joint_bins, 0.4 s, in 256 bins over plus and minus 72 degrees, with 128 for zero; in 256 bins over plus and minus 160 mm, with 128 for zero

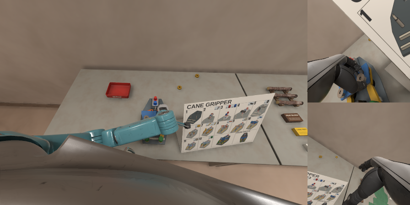R joints 93 70 -45 112 82 -103 36, 426 -363 1297, 0 0 -100, 100 0 0, 96, tips 15 -12 123, 21 106 124, 4 106 125. L joints 21 8 -60 109 -18 -103 75, 372 36 870, 0 0 -100, -94 -35 1, 22, tips 15 -28 125, 25 -64 126, 6 -66 125. Torso joints 384. Base. Head 15 57. Camera 111 17 1427, 52 14 -84, 26 -97 0

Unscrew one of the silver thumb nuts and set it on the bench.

128 128 128 128 128 128 128 255 128 128 128 128 128 128 128 128 128 127 123 130 124 124 123 135 19 128 128 128 128 128 128 128 128 128 128 128 128 128 128 128
